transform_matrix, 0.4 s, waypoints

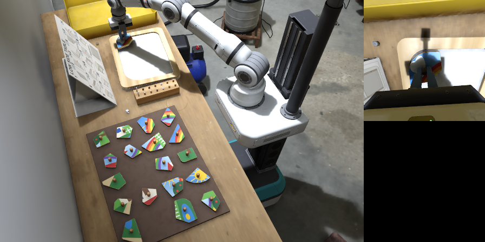R 471 -610 927, 0 0 -100, -100 -2 0, 12. Base. Camera 652 827 2078, -20 -56 -80, -94 34 -1
matrix: 0.022 -1.000 -0.002 0.471 -1.000 -0.022 0.005 -0.610 -0.005 0.002 -1.000 0.927; gripper: 0.012
base: 0.000 0.000 0.000

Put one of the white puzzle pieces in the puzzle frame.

matrix: 0.023 -1.000 -0.001 0.473 -1.000 -0.023 0.003 -0.612 -0.003 0.001 -1.000 0.909; gripper: 0.000
